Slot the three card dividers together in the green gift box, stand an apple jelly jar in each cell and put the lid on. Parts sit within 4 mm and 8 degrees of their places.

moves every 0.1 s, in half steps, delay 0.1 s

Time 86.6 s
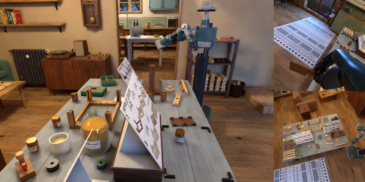C524 R633581672526596497511494401000t515540624i523553625m506554625r490543556l478542551e564580741

B519450502
B520447502
B521445502
B522443503
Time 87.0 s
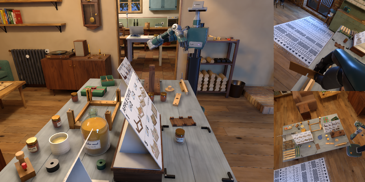C524 R611581673526596497512494401000t515540624i523553625m506554625r490543556l478542551e543580742

B522442503
B522441502
B522441502
B523441502
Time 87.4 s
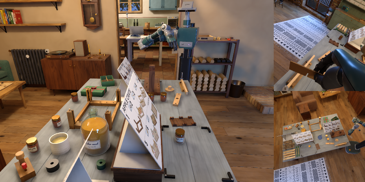C524 R587581675527596497512494401000t515540624i523553625m506554625r490543556l478542551e518580743

B523441503
B522441503
B521442503
B521444502
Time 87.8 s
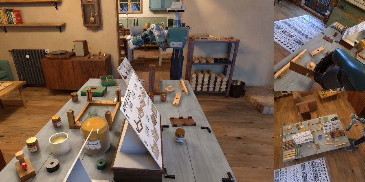C524 R562581676527596497513494401000t515540624i523553625m506554625r490543556l478542551e492580744

B521446502
Rt502512496m500494497 B520447502
B519449502
B518452502
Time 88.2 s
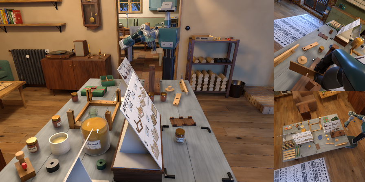C524 R539581678527596498514494401000t515540624i523553625m506553625r490543556l478542551e468580745

B517456502
B516459502
B515462502
B513465501
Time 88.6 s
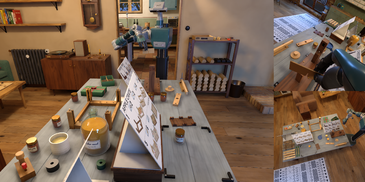C524 R520581679527596498514494401000t515540624i523553625m506553625r490543556l478542551e449580745

B511469501
B510474501
B508478501
B507483501
